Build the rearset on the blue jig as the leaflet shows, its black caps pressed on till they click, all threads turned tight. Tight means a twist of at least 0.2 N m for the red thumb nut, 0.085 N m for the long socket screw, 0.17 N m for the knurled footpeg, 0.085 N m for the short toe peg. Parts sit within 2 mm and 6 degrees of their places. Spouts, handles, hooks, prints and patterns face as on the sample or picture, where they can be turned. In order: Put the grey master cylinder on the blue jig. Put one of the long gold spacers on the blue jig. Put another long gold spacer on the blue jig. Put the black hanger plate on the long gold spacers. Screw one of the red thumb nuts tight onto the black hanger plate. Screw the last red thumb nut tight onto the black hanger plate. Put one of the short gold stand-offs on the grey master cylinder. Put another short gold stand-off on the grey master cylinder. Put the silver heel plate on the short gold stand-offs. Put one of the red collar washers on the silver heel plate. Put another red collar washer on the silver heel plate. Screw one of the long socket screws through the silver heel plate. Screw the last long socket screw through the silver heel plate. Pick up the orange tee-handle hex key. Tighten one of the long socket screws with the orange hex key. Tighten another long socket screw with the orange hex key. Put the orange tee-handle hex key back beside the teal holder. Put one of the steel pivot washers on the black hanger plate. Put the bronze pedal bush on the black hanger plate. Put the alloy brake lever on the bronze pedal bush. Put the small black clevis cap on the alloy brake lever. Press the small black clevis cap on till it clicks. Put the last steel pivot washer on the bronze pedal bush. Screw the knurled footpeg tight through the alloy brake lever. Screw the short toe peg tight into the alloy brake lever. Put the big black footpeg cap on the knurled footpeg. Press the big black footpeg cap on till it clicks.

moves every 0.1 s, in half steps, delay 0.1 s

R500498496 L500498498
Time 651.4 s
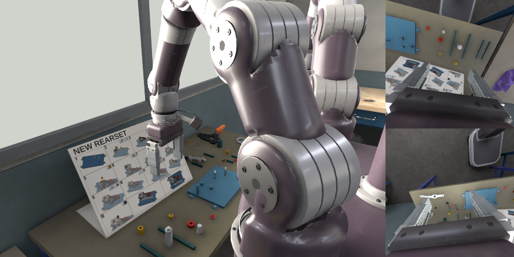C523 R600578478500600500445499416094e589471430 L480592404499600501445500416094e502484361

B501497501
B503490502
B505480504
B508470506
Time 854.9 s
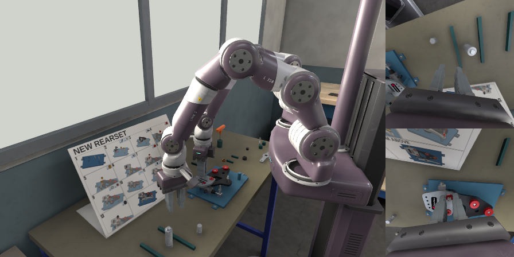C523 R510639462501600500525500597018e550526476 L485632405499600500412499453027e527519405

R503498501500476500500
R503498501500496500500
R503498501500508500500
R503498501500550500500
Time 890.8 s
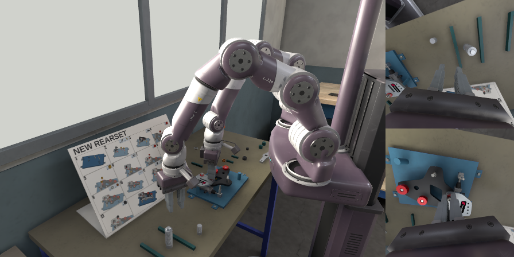C523 R519639455500600500461500408009e555524472 L485632405499600500412499453027e527519405

R503500501500618500500
R503500501500618500500
R503500501500618500500
R503500501500618500500
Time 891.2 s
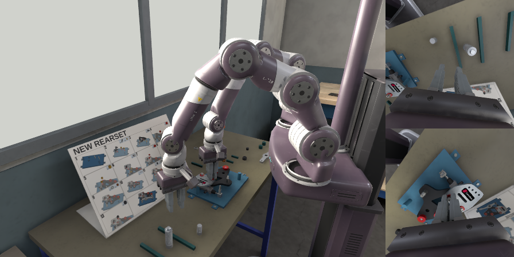C523 R519639455501600500404501472009e555524472 L485632405499600500412499453027e527519405

R503500501500620500500
R503500501500620500500
R503500501500612500500
R503500501500568500500
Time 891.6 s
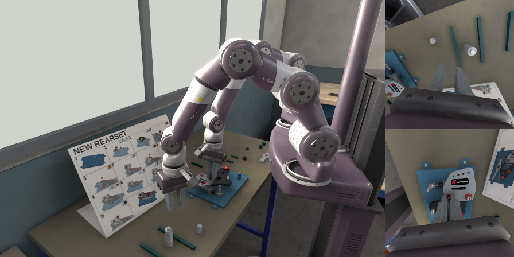C523 R519639455501600500418501557009e555524472 L485632405499600500412499453027e527519405

R503500501500524500500
hold
hold
R503500501500498500510
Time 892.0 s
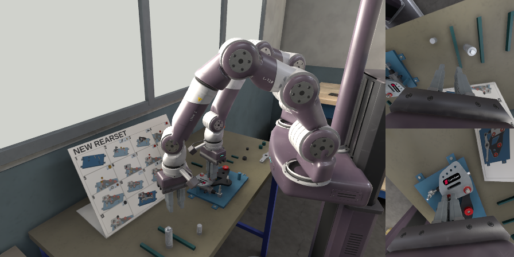C523 R519639455501600500440501580009e555524472 L485632405499600500412499453027e527519405

hold
hold
hold
R503496501501492502500
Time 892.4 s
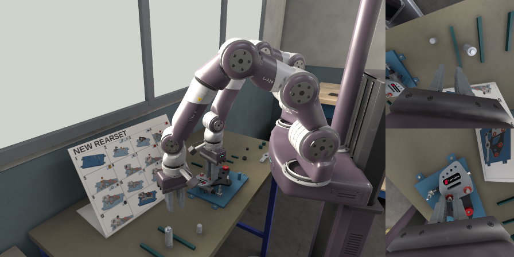C523 R519640455501600500439501579019e555524472 L485632405499600500412499453027e527519405

R503498501500452500500
R502498499500408500500
R500498500500386500500
R501498502498380501500
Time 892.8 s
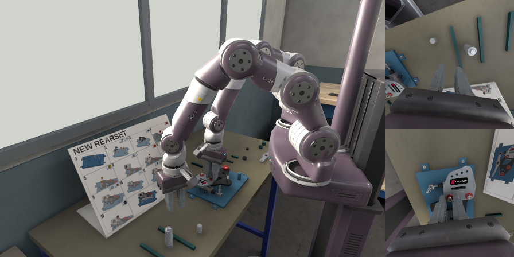C523 R519639455501600500410500544019e555524472 L485632405499600500412499453027e527519405

R503498501498380501500
R503498501500382500500
R503498501500382500500
R503500501500380500500
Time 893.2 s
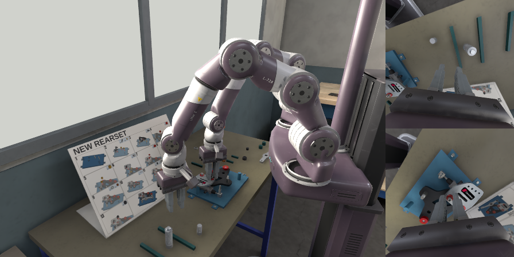C523 R519639455500600500409500457019e555524472 L485632405499600500412499453027e527519405

R503500501500382500500
R503498501500384500500
R503498501500382500500
R503498501500380500500
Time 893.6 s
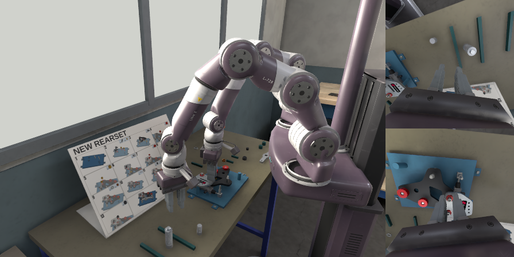C523 R519639455500600500476500403019e555524472 L485632405499600500412499453027e527519405

R503498501500382500500
R501498502500382500500
R501498502500382500500
R503500501500382500500
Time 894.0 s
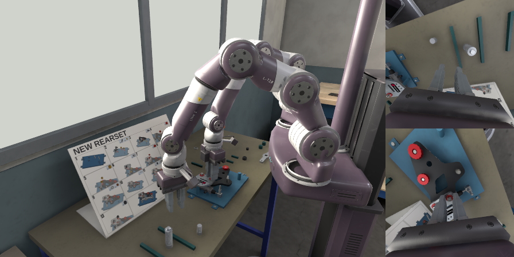C523 R519639455501600500560500420019e555524472 L485632405499600500412499453027e527519405

R503500501500380500500
R503498501500380500500
R503498501500382500500
R503498501498382501500
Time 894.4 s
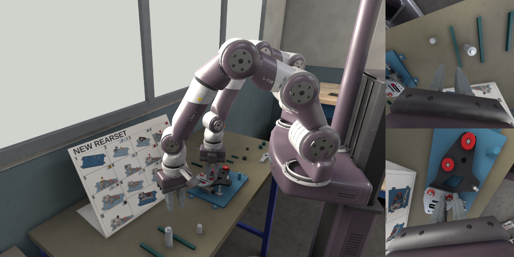C523 R519639455501600500600499497019e555524472 L485632405499600500412499453027e527519405

R503498501498382501500
R503498501501382502500
R503498501501382502500
R503498501500380500500
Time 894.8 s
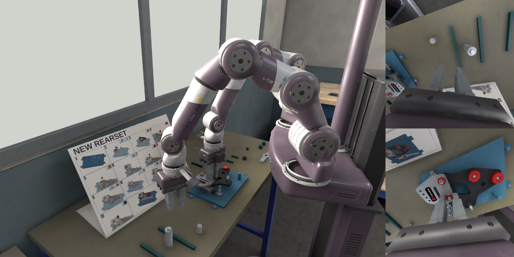C523 R519639455500600500566500575019e555524472 L485632405499600500412499453027e527519405

R501498502500382500500
R501500502500390500482
R503500501500430500500
R503498501498474501500
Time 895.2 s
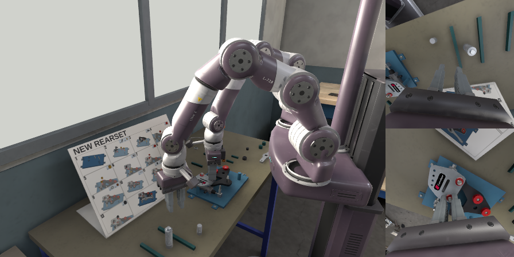C523 R519640455501600500490500600009e555524472 L485632405499600500412499453027e527519405

hold
R503498501500508500500
R503498501500550500500
R503498501500594500500
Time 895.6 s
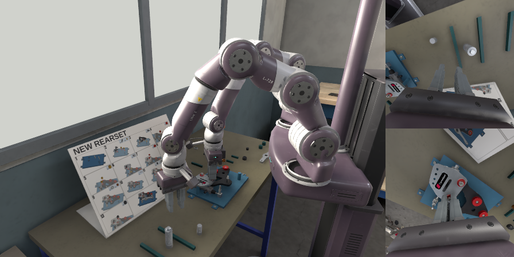C523 R519640455501600500492500600009e555524472 L485632405499600500412499453027e527519405

R503498501500614500500
R503498501500618500500
R503498501500620500500
R503498501500620500500
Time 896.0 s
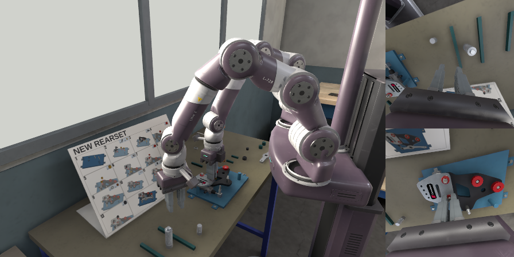C523 R519640455500600500569500572009e555524472 L485632405499600500412499453027e527519405

R503498501500618500500
R503498501500618500500
R503498501500618500500
R503498501500620500500
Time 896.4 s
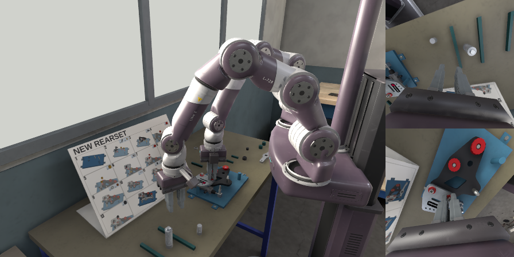C523 R519640455500600500600500492009e555524472 L485632405499600500412499453027e527519405

R503498501500618500500
R503498501500618500500
R503498501500620500500
R503498501500618500500
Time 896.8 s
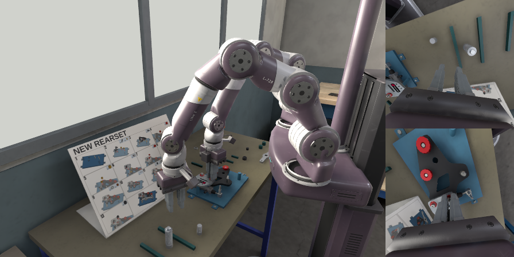C523 R519640455500600500556500417009e555524472 L485632405499600500412499453027e527519405

R503498501500618500500
R503498501500618500500
R503498501500620500500
R503498501500618500500
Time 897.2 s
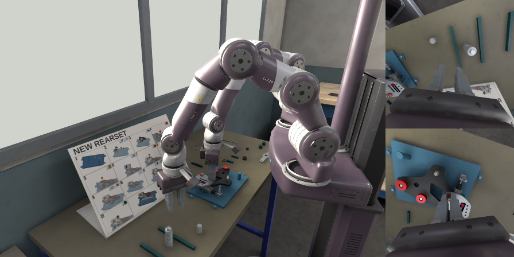C523 R519640455501600500471500404009e555524472 L485632405499600500412499453027e527519405

R503498501500618500500
R503498501501620502500
R503498501501618502500
R503498501500618500500
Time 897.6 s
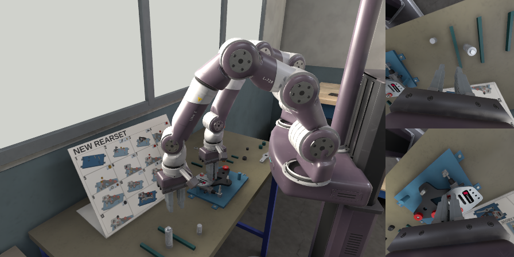C523 R519640455500600500408501462009e555524472 L485632405499600500412499453027e527519405

R503498501498618501500
R503498501498618501500
R503498501500620500500
R503498501500610500500
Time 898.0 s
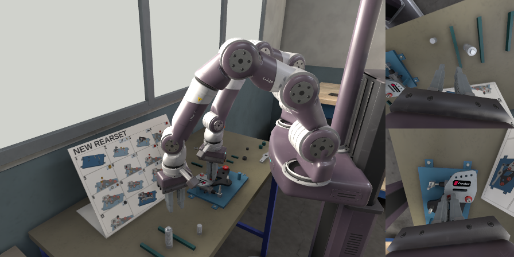C523 R519640455501600499412501547009e555524472 L485632405499600500412499453027e527519405

R503498501500570500500
hold
hold
R503498501500500500500
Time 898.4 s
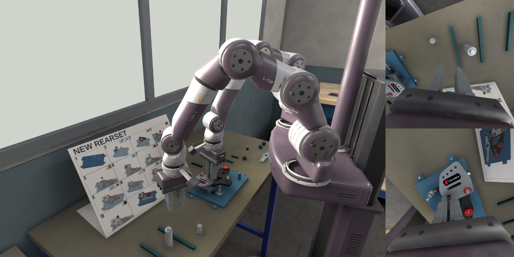C523 R519640455500600499439501579009e555524472 L485632405499600500412499453027e527519405

hold
R503498501500500500510
R503498501500500500509
R503498501500492500500
R503498501500450500500
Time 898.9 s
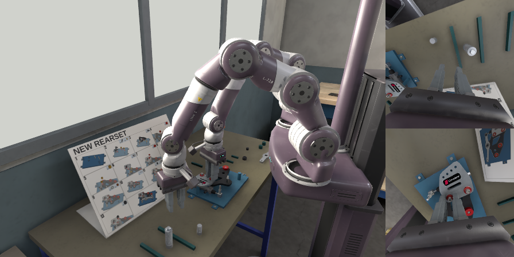C523 R519640455501600500439501579018e555524472 L485632405499600500412499453027e527519405

R503498501500406500500
R503498501500386500500
R501498502500382500500
R501500502500382500500
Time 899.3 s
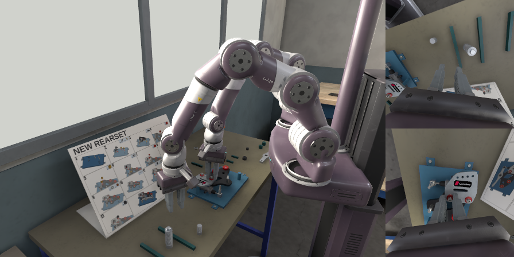C523 R519640455501600500402501522018e555524472 L485632405499600500412499453027e527519405

R503500501498382501500
R503498501498382501500
R503498501500382500500
R503498501500380500500
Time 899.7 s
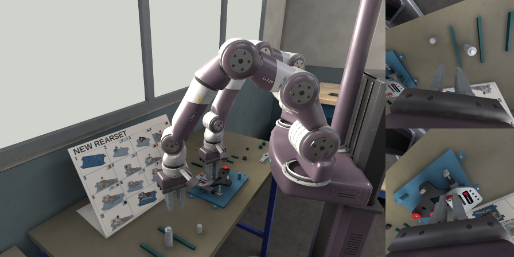C523 R519640455500600500421500439018e555524472 L485632405499600500412499453027e527519405

R503498501500382500500
R503498501500384500500
R503498501500382500500
R503498501500380500500
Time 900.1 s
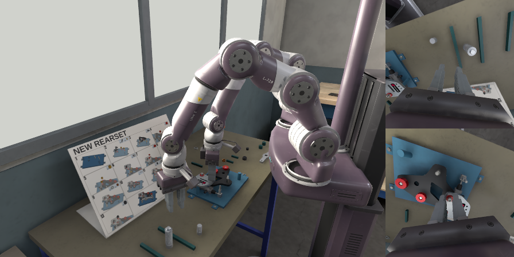C523 R519640455501600500497500400018e555524472 L485632405499600500412499453027e527519405

R503498501500380500500
R503500501500382500500
R501500502500382500500
R501498502500380500500
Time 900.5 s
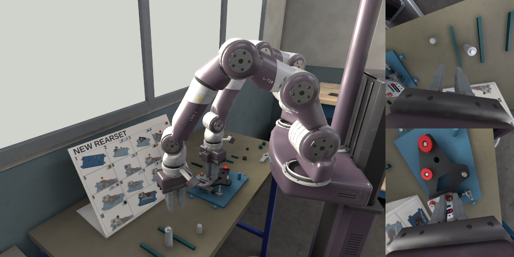C523 R519640455501600500576499436018e555524472 L485632405499600500412499453027e527519405

R503498501498382501500
R503498501498382501500
R503498501501382502500
R503498501501382502500
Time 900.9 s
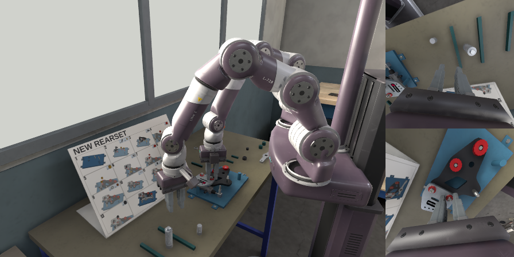C523 R519640455501600500598499519018e555524472 L485632405499600500412499453027e527519405

R503498501500382500500
R503498501500382500500
R503498501500380500500
R503500501500382500500
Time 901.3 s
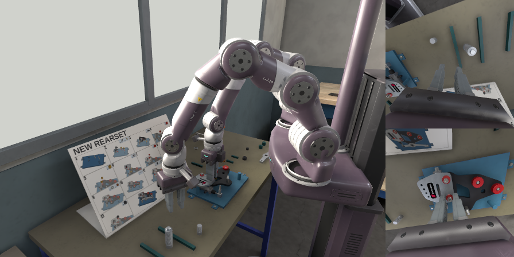C523 R519640455501600500547500588018e555524472 L485632405499600500412499453027e527519405

R501500502500392500482
R503498501500430500500
R503498501498474501500
hold
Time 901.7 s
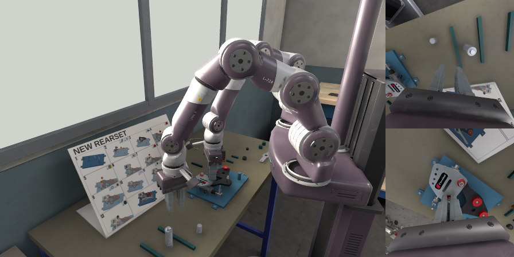C523 R519640455501600500485500599009e555524472 L485632405499600500412499453027e527519405

R503498501500508500500
R503498501500550500500
R503498501500594500500
R503498501500614500500
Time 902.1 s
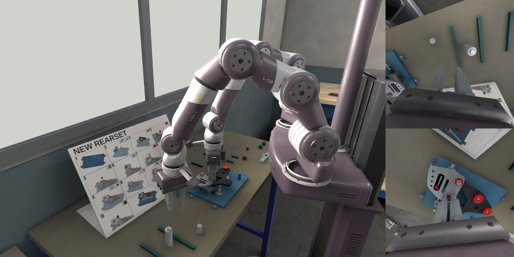C523 R519640455501600500510500599009e555524472 L485632405499600500412499453027e527519405

R503498501500618500500
R503498501500620500500
R503498501500620500500
R503498501500618500500
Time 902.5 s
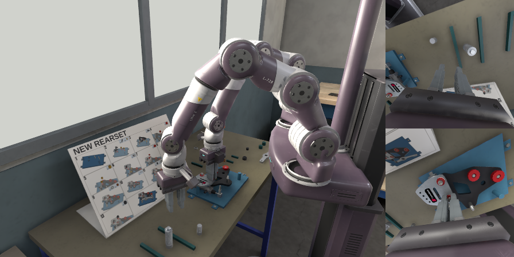C523 R519640455500600500584500555009e555524472 L485632405499600500412499453027e527519405

R503498501500616500500
R503498501500620500500
R503498501500618500500
R503498501500620500500
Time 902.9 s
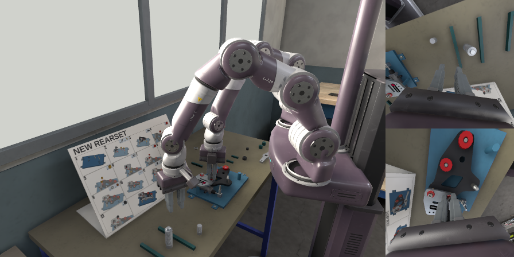C523 R519640455500600500595500470009e555524472 L485632405499600500412499453027e527519405

R503498501500618500500
R503498501500618500500
R503498501500618500500
R503498501500620500500
